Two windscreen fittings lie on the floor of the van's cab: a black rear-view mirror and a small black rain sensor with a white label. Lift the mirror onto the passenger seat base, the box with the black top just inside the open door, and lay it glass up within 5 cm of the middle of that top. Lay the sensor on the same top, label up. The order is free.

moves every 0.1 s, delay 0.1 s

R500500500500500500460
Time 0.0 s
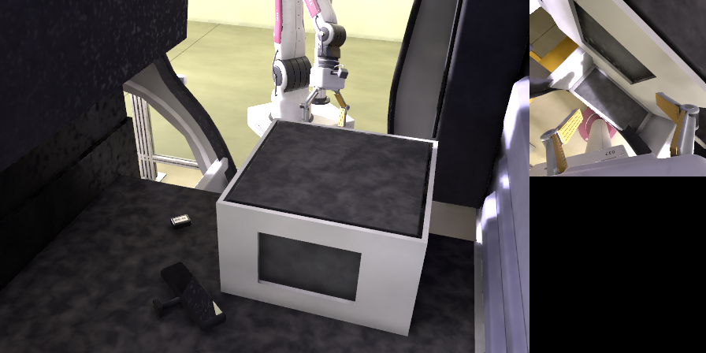C533 R545695624494592462419473448144

R496500500500503500460
R490500500500507500460
R482500500500512500500
R475500501500516500460
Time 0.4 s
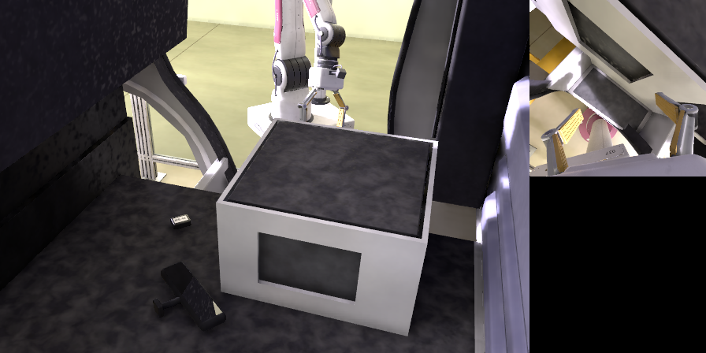C533 R543695624492592462416473452135

R467500501500519500460
R460500500500521500468
R451500499500523500500
R442500498500523500500
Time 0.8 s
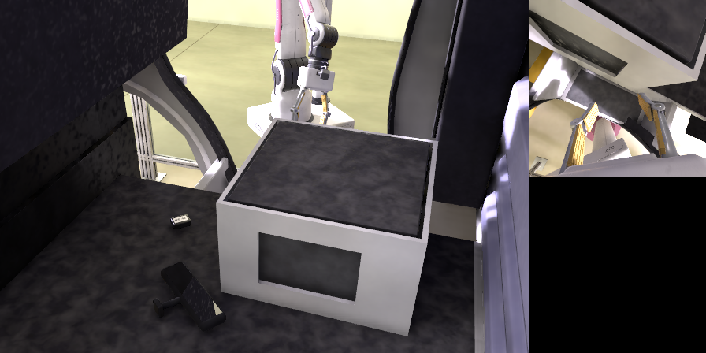C533 R531695624484593466407474473075

R437501497499522500500
R437502495498520500500
R438504492498518500500
R437505489497516500500
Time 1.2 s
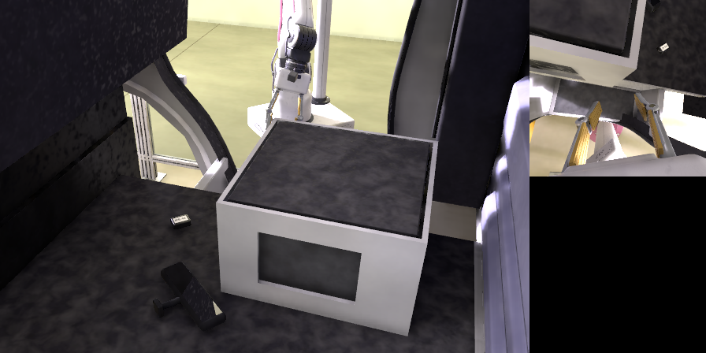C533 R509696623478593470403476498072

R437507486497515500500
R437510482496515499500
R438513477495515499500
R440515472494516499500
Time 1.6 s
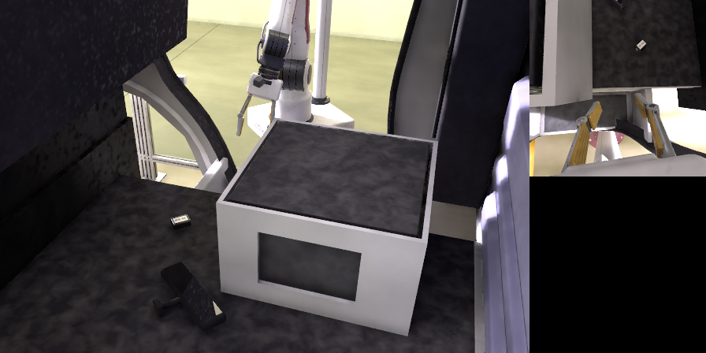C533 R487699617474592471404479517072

R443518467494517499500
R447521462494519499500
R452523459493520499500
R458523458492521499500
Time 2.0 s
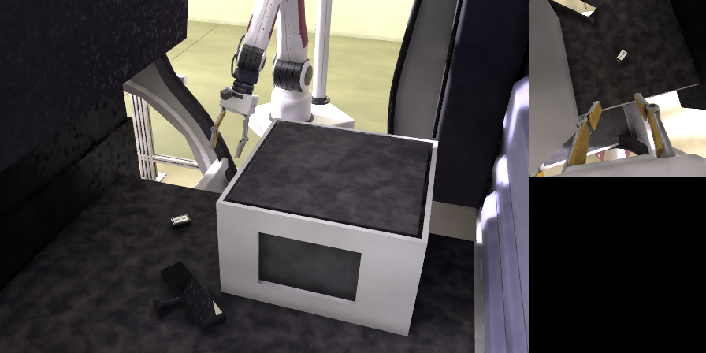C533 R467706606471591471410483539072

R464523459492521499500
R469523461493522499500
R474523462493522500500
R477523464493522500500
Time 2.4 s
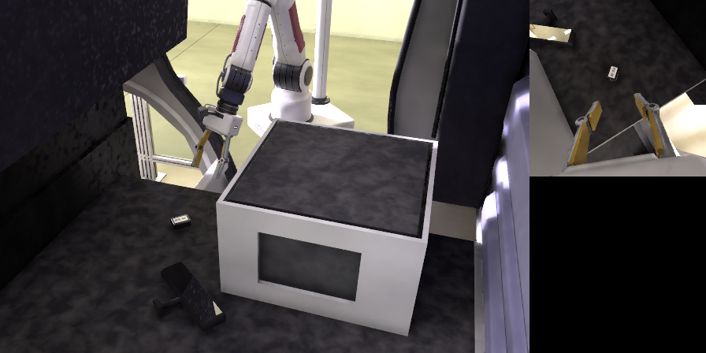C533 R455714592465590472423490563072

R480523466493522500500
R481523469493523500500
R483524470493521500500
R483526472494518500500
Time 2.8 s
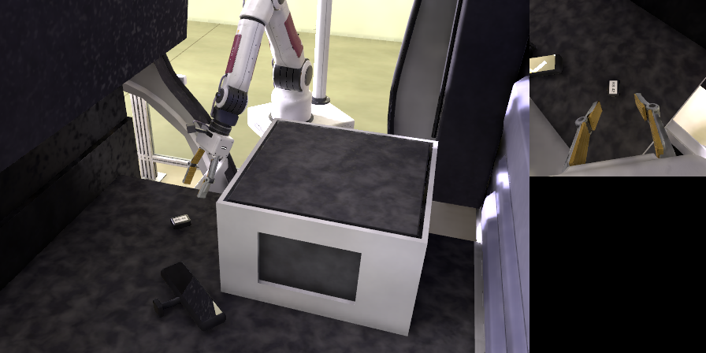C533 R447723580458588476444496583072

R484526476496513500500
R487522483498508500500
R491516490
R495509495
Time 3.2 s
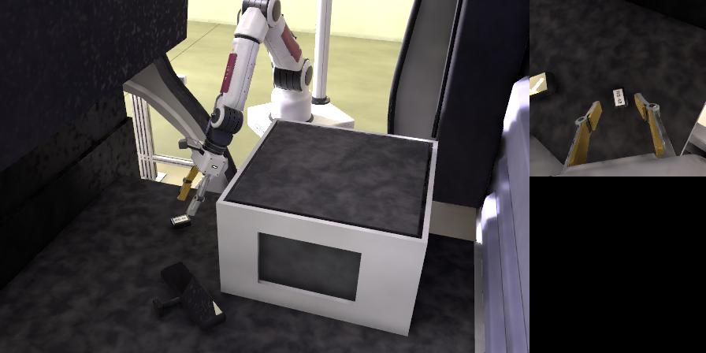C533 R442731573455587479457499590072

hold
R500501499
hold
hold
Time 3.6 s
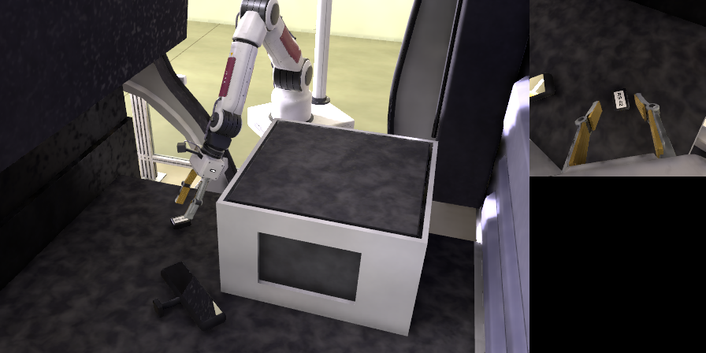C533 R441733572455587479457500590072

R496511501499500500500
R492521501
R489526501
R490521498
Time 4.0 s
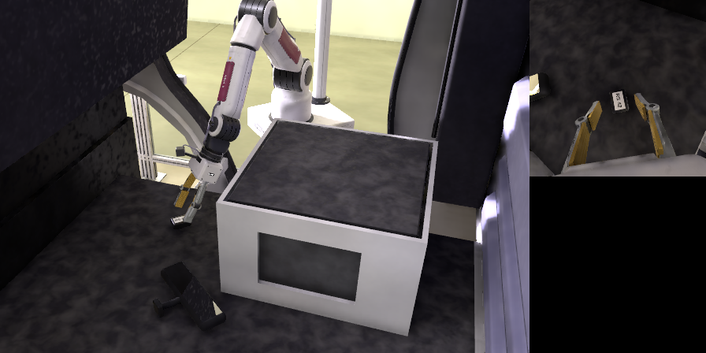C533 R439738572455587479457500590072

R493514497
R496508498
hold
hold
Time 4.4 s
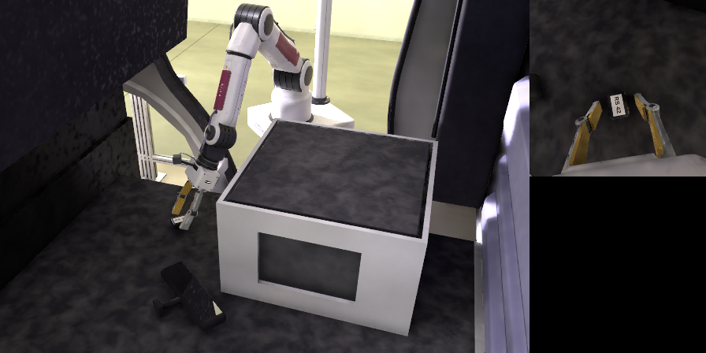C533 R437743571455587478457500590072

hold
R500500500500500500460
R500500500500500500460
R500500500500500500460
hold
R500500500500500500460
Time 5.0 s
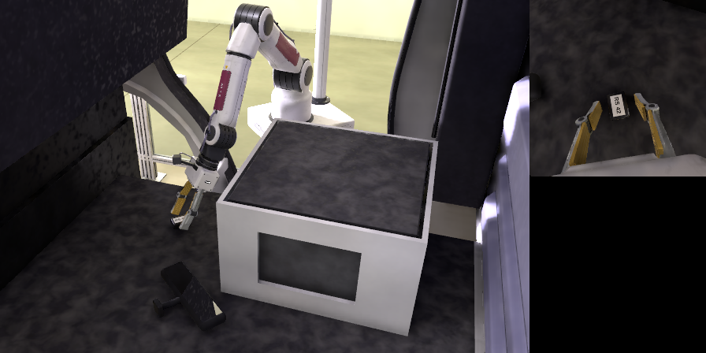C533 R437743571455587478457500590065

R500500500500500500460
R500498500
R500488500
R501476500
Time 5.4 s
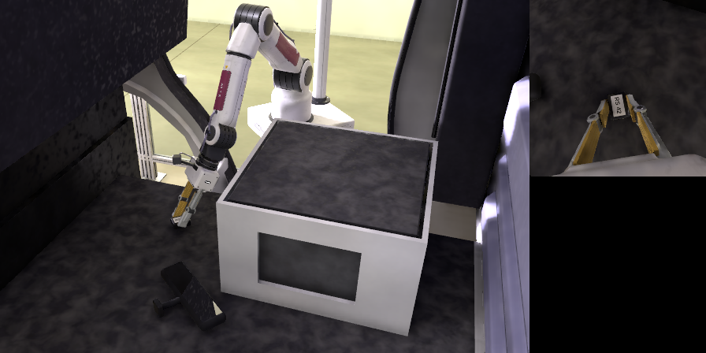C533 R437743571455587478457500590039

R502461500500499501500
R504452500500498500500
R508443499500495500500
R512439499501493500500
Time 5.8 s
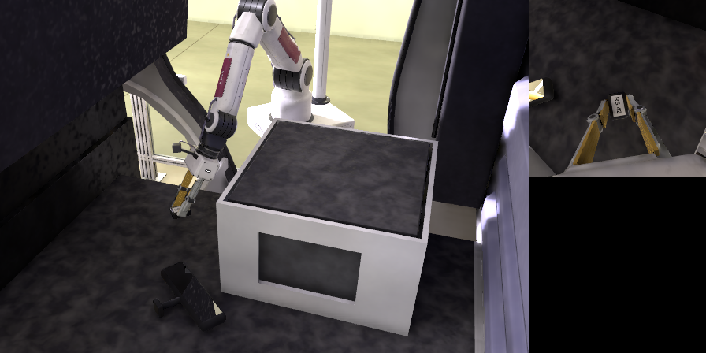C533 R437731571455586478456500590039

R518437499501490500500
R522438499501488499500
R527440499500487499500
R531443498500486499500
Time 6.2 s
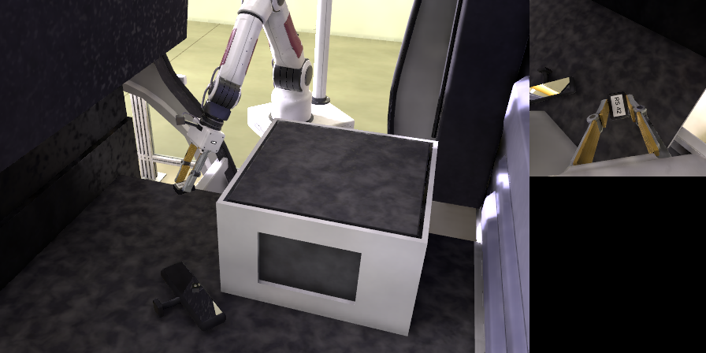C533 R443709571458587473447500585039

R535445498500486500500
R538447497501486500500
R542449497501486500500
R545452497501486499500
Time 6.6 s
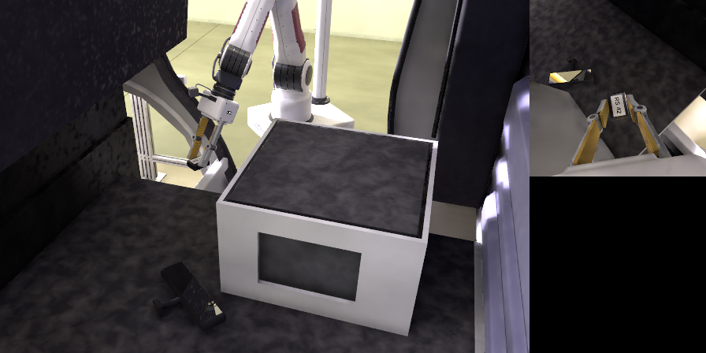C533 R455688571463586466433500574039

R548455497500486499500
R550458496500486499500
R553461496500486499500
R555464496501486499500
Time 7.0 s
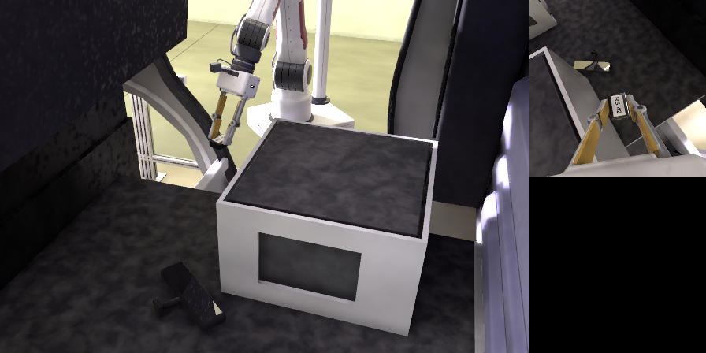C533 R472672569469587461421500562039

R557467496501486499500
R558470495500486500500
R560473495500485500500
R562477495500485500500
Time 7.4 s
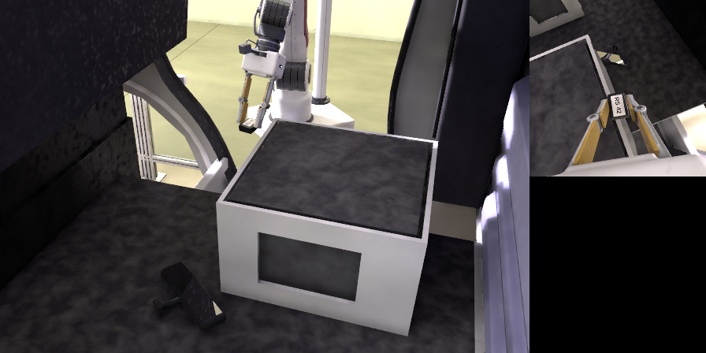C533 R492659568477587457412500547039

R563481495500485499500
R564485495500485499500
R565489494499484499500
R566493494500484499500
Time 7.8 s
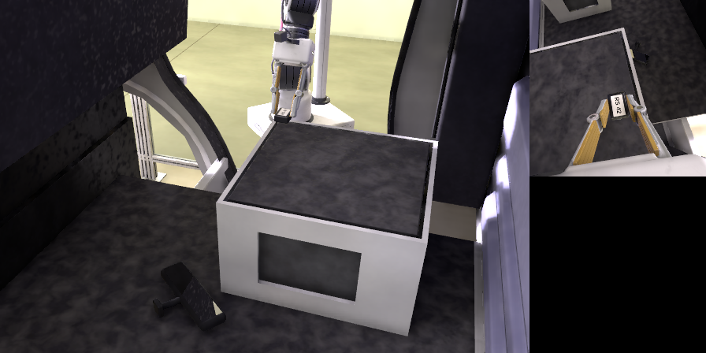C533 R514651566485587453405499530039

R566498494499483499500
R566504494500482499500
R565510494500482499500
R564515494500483499500
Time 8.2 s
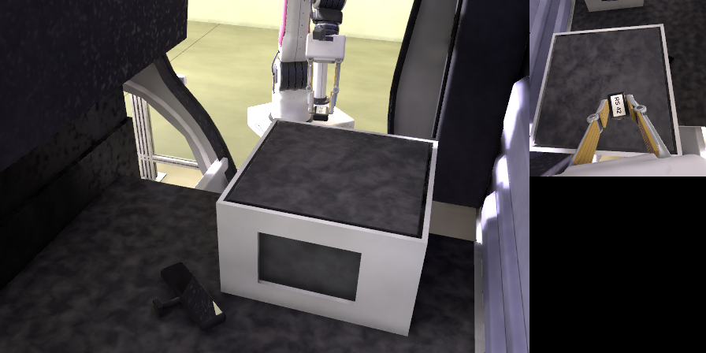C533 R538650564495587450400500510039

R561521495499485499500
R556525496499488499500
R544524497500491499500
R531520497
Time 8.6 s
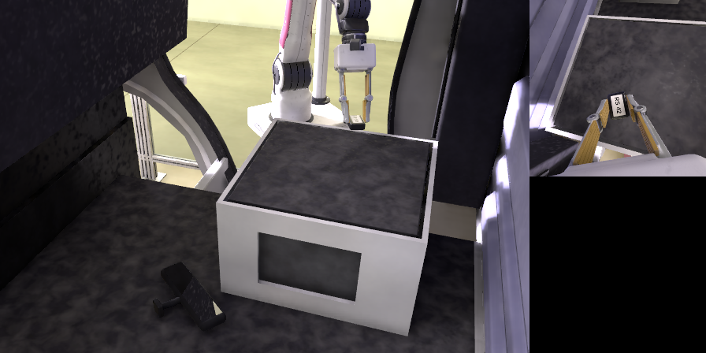C533 R560656562504587450400500491039

R517513498
R508507499500499500500
R502502500
hold
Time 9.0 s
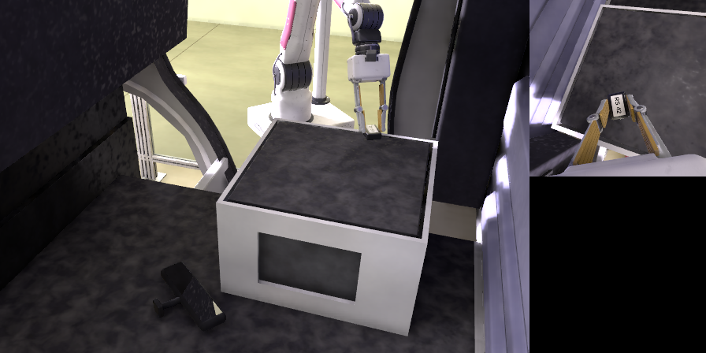C533 R569662562507587451401500487039

hold
R502510500
R504519500
R505525500
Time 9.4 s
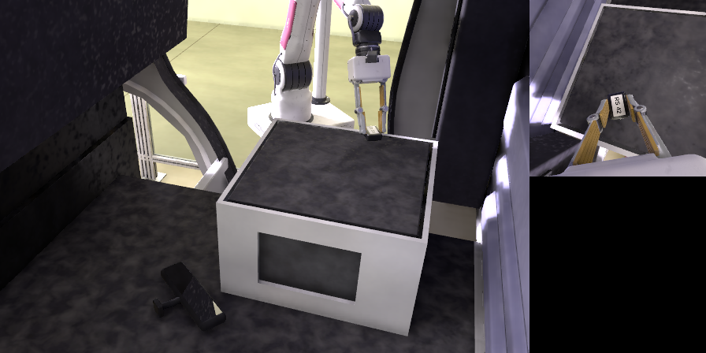C533 R569664562507587451401500486039

R503523500
R501517500500500499500
R500512500500500499529
hold
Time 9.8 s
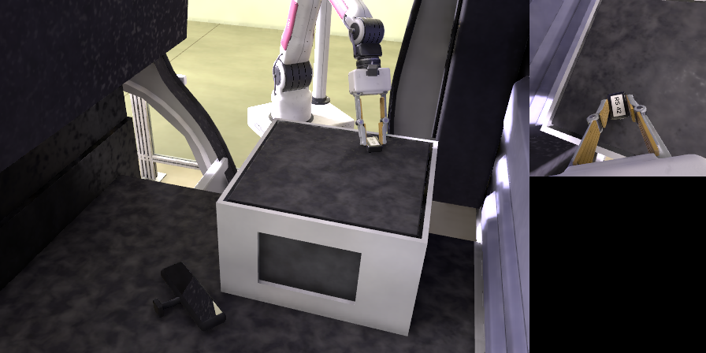C533 R570672562507587451401501486039

hold
R500501500
hold
hold
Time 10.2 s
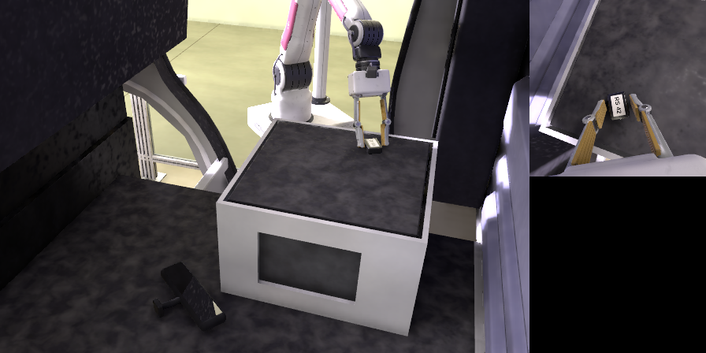C533 R570672562508587451401501486064

hold
hold
R499489504
R498477508500501501500
R492463512499501502500
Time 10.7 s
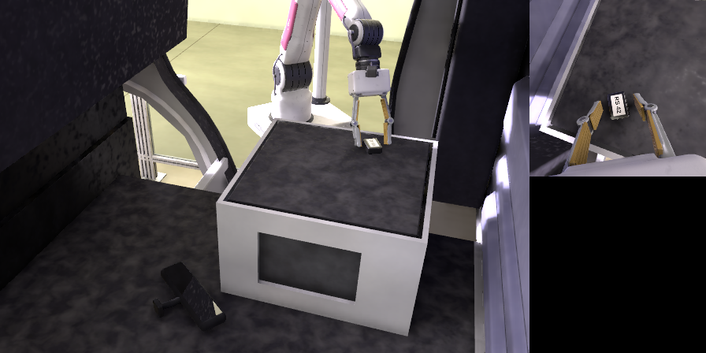C533 R570671562508587451401501486068

R483458512498502503500
R467458509497504505500
R453464504496506507534
R442472500493507510500
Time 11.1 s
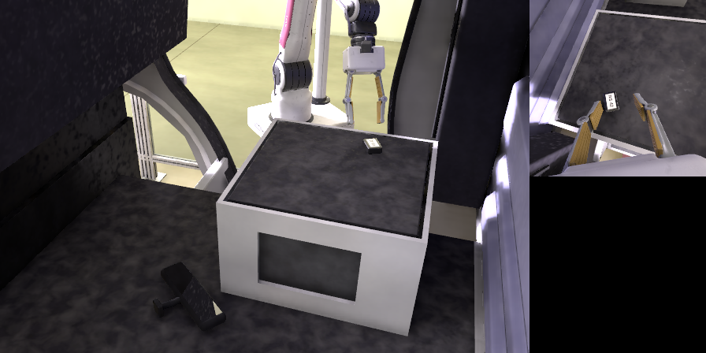C533 R562656566502585448401496489068

R437478497491509511500
R435484495488509512500
R435488492487509512500
R434492491486508511500
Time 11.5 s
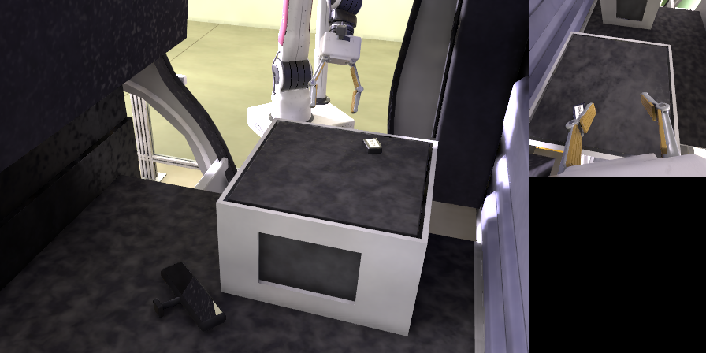C533 R540649565486578439401483501102

R434495489485507509500
R434499488485505507500
R435503487485503505500
R436507486486501502500
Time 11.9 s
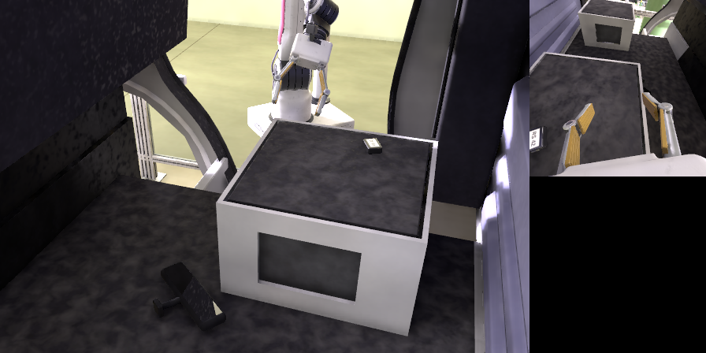C533 R516647561474564428404474512102

R438510486488499501500
R446512488491498499500
R455513489494497499500
R460513489495497498500
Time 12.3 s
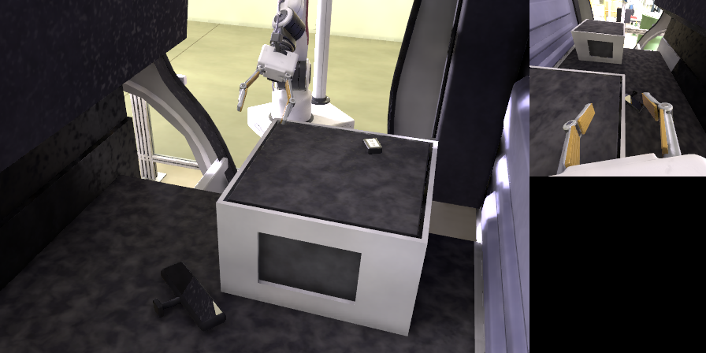C533 R495650556475554420404476514102

R457515487497497497500
R452520485498496497500
R448524482500494496500
R447529481501493496500
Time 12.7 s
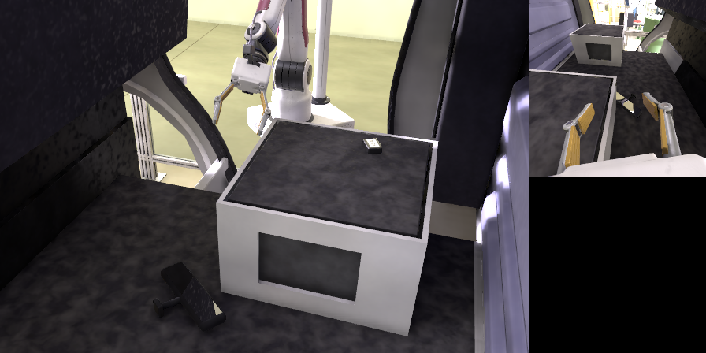C533 R480657552480551416403479510102

R448533479503492496500
R450539478505491497500
R456541477506491498500
R459545477507490499500
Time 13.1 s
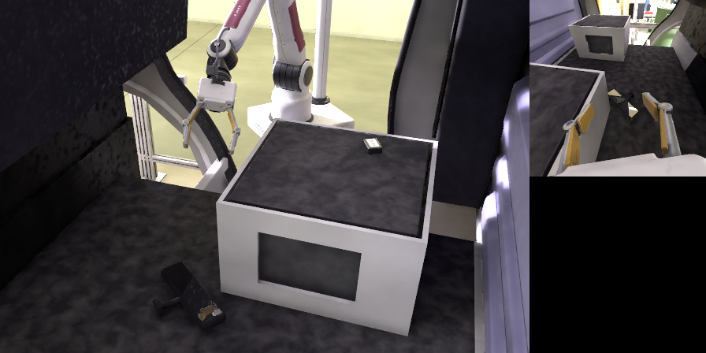C533 R462669544492556418401484499102

R464548476507489499500
R467550475508488500500
R473553474509487501500
R476555473509486502500
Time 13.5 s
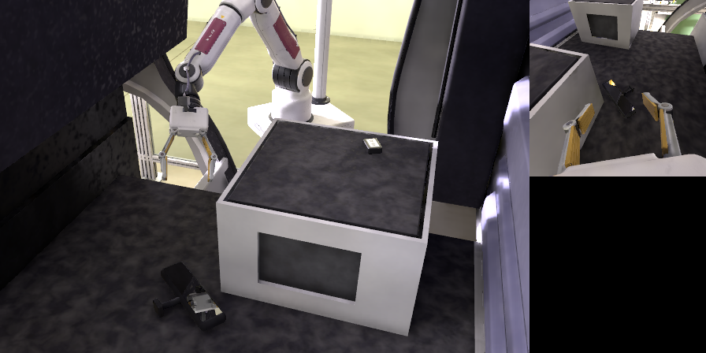C533 R449687535504564423402486483102

R482555473509485502500
R486554473509485503500
R492551473508485503500
R496549474506486503500
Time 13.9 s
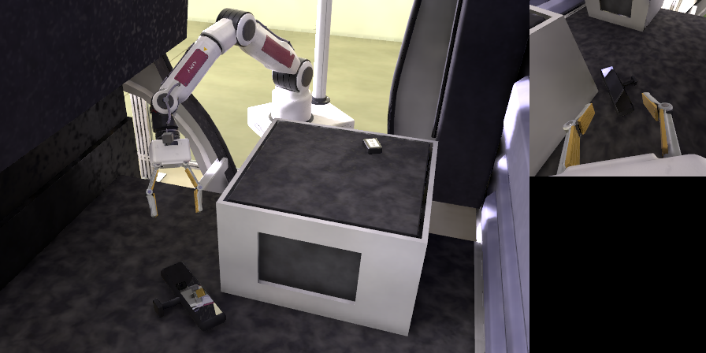C533 R442706526516573434408487463102

R499546474504487503500
R503542475502489503500
R505537477500491502500
R505528482
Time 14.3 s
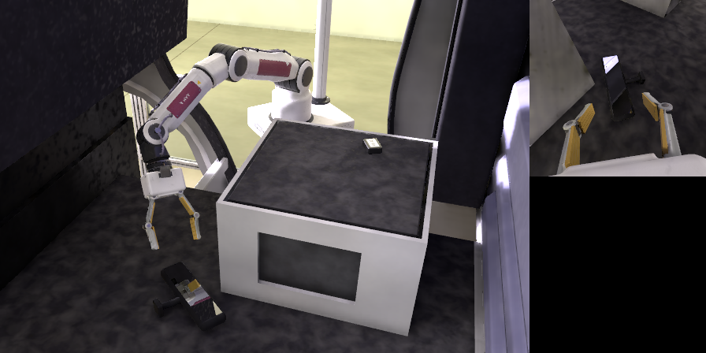C533 R442723517524578442416487448102

R504519487499498500500
R503509492
R501505496
R500501498
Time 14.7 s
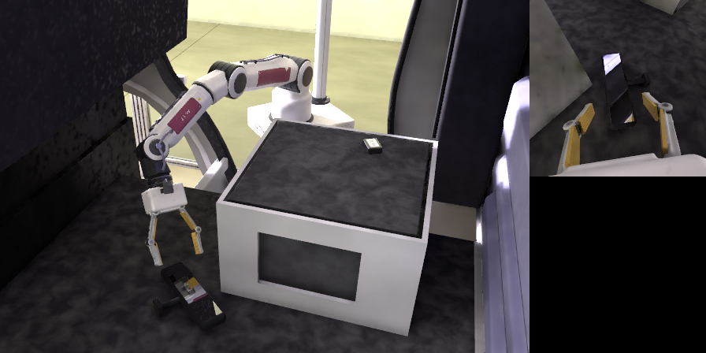C533 R444729512525577442417486445102

hold
hold
hold
R503508495
R506516490500499500500
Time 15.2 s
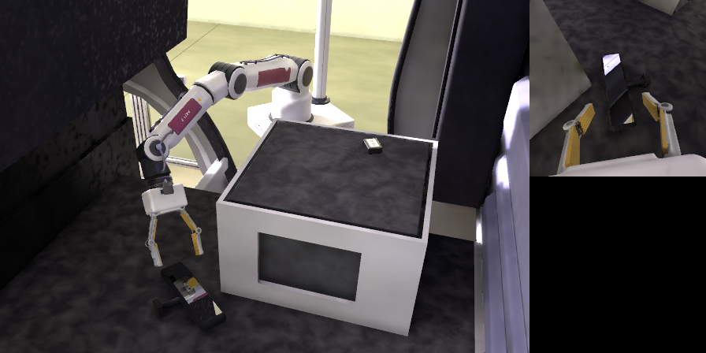C533 R444729512525577442417486446102

R509525484
R509526481
R508523482
R506517486
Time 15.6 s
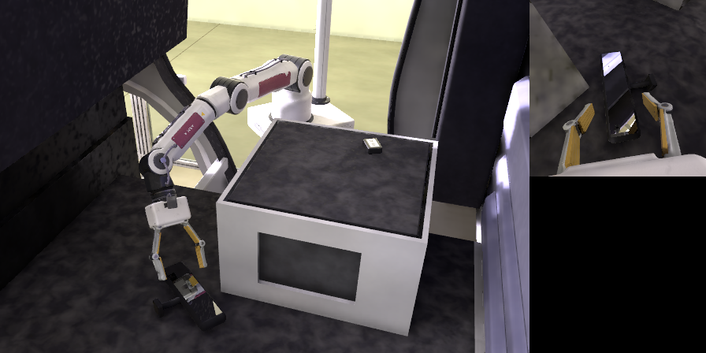C533 R447738506526577442418486445102

R503509492
R502505496
hold
R500501499
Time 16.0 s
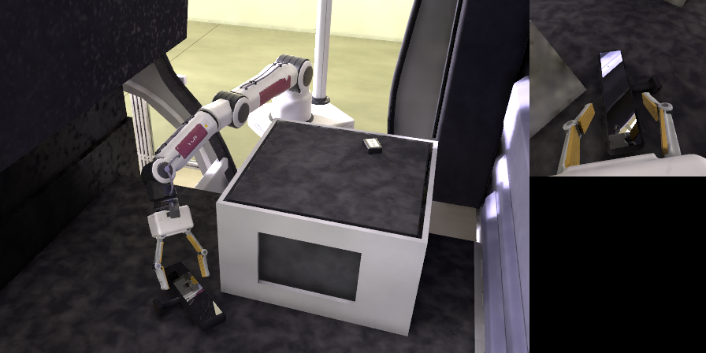C533 R448741504526577442418486445102

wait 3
R500500500500500500460
R500500500500500500460
R500500500500500500460
hold
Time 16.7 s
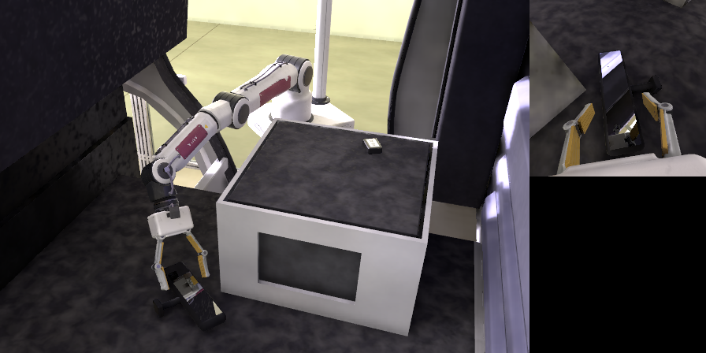C533 R448741503526577442418486445102

hold
R500500500500500500460
R500500500500500500460
R501500500500500500490
R501498500500500500490
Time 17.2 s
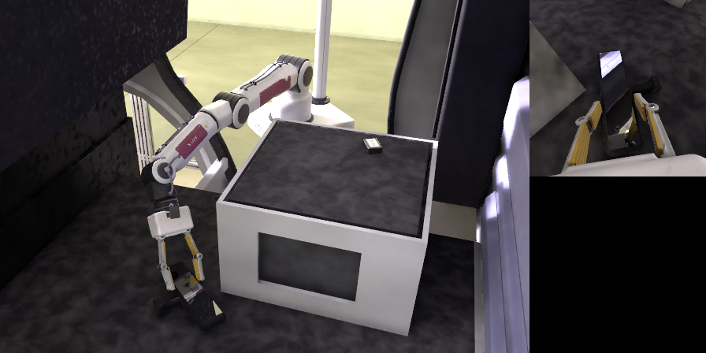C533 R448741503526577442418486445071

R501489500500500500490
R500476500500501500500
R499461500499503500500
R498453501499506500500
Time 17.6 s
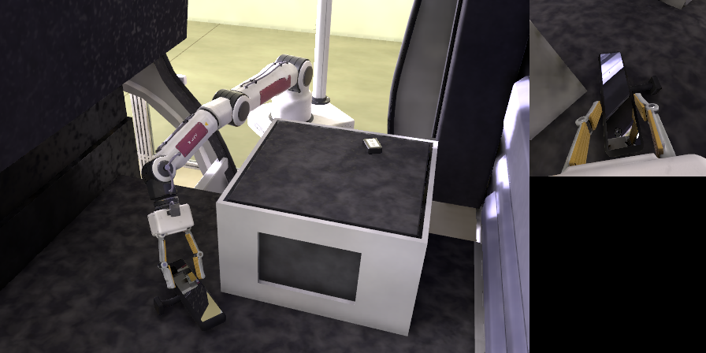C533 R448738503526577442418486445071

R497447503499509500500
R497444505499512501500
R497441507498515501500
R499438509496518501500
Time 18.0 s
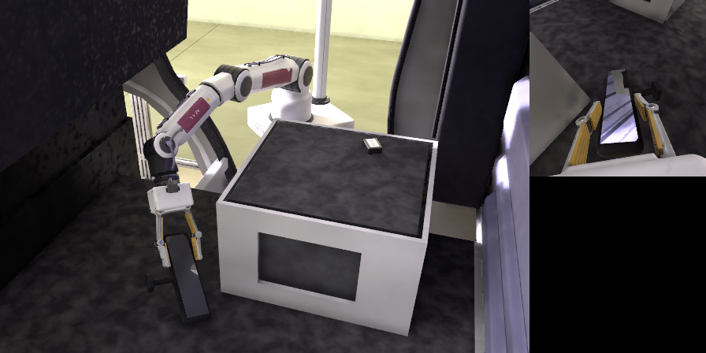C533 R447721504519577439412485454071

R500436511496519501500
R502435513496518501500
R506436514496516501500
R510437516496514500500
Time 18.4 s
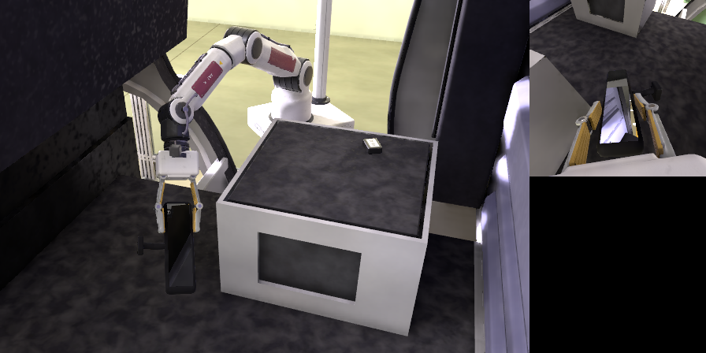C533 R447699508503574432405482476071

R516439518496511500500
R521441519497508500500
R528445520
R534449521499501500500
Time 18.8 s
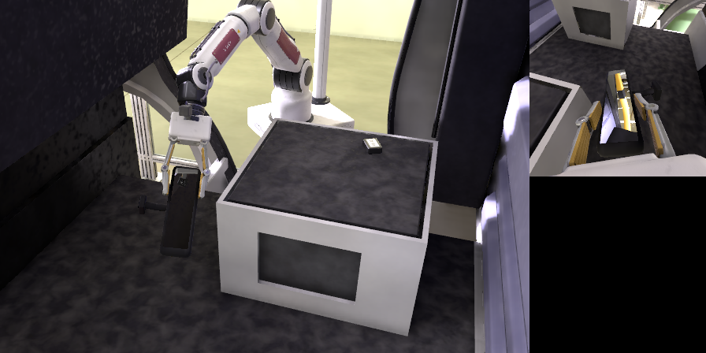C533 R452676514493570429402481491071

R541455521499497500500
R546460521500494500500
R552466520501490499500
R556472520502488499500
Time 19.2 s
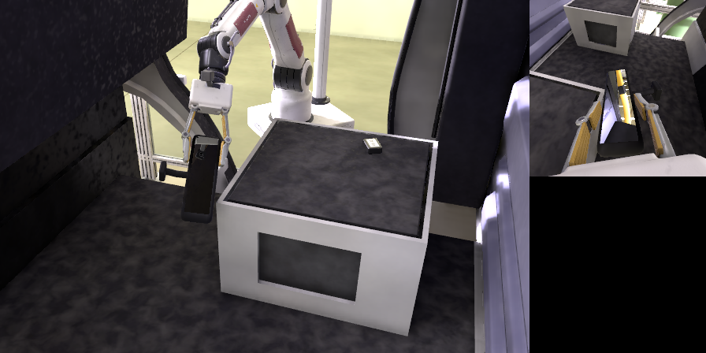C533 R466660522493569428402481490071

R559478519503485499500
R561483519504484500500
R562488518504483500500
R564493518504483500500
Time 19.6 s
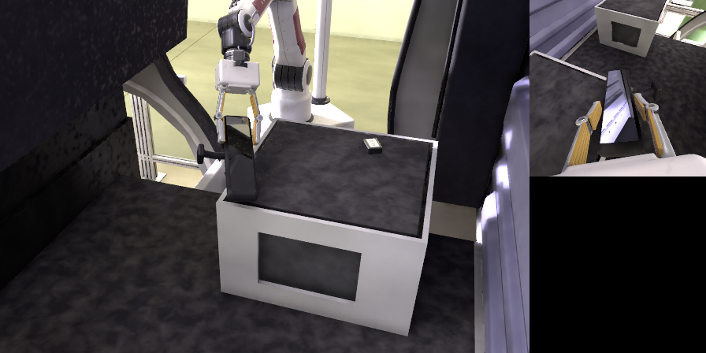C533 R486651529505572431405482474071

R564498517504483499500
R564502517503484499500
R564506517503486499500
R563511517502488499500
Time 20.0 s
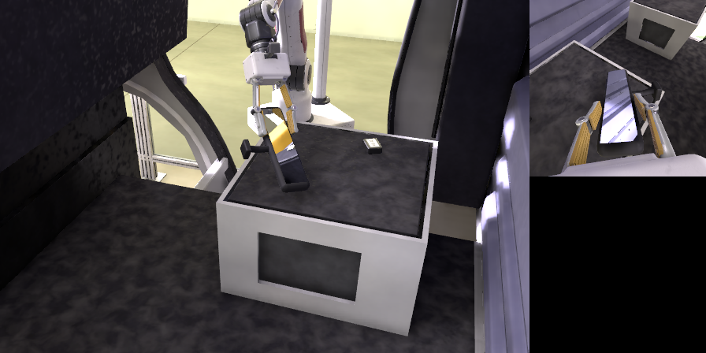C533 R509650535519575437412484455071

R560515516502490500500
R556520516502492500500
R548521515
R536520512501497499500
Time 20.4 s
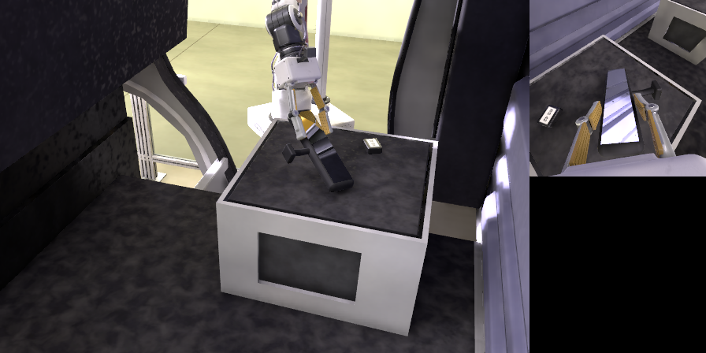C533 R531655541527577441419485443071

R522514508
R511509504
R505503502
R501501501
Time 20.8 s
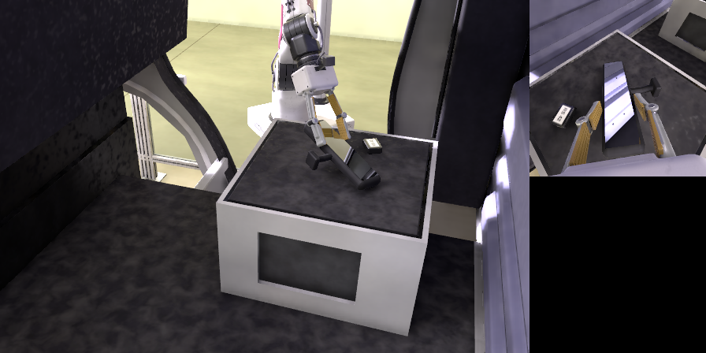C533 R541660544529577443420486441070

hold
hold
R500509502500499501500
R499518503
R500525504501499501500
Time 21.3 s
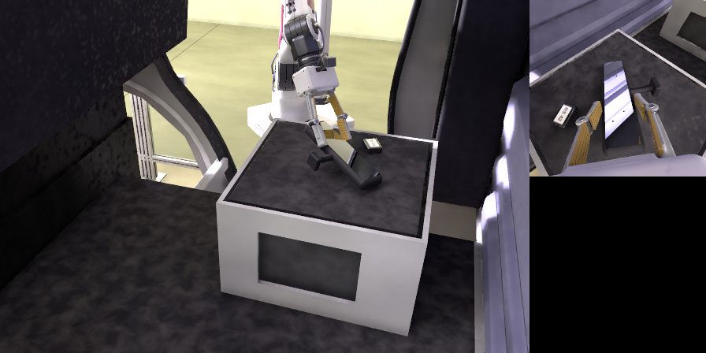C533 R542661544529577443420486441070

R499522502
R500517501
R500511500
R500506501
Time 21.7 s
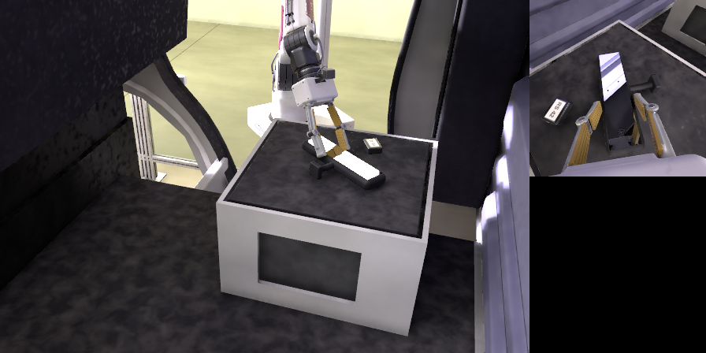C533 R541669545529577443421486441070

hold
hold
R500502500500500500529
hold
hold
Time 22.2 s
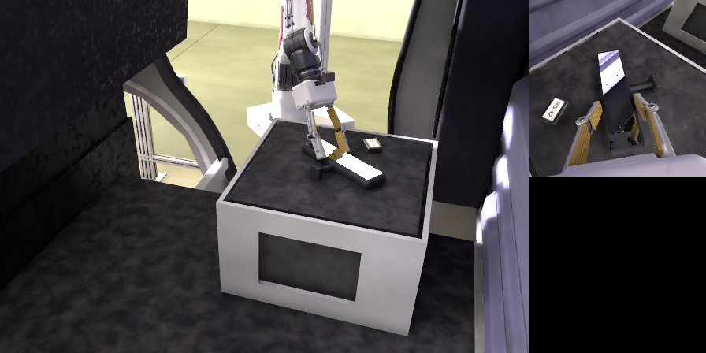C533 R541670545529577444421486440070

hold
R500500500
hold
R500498501
R498490503
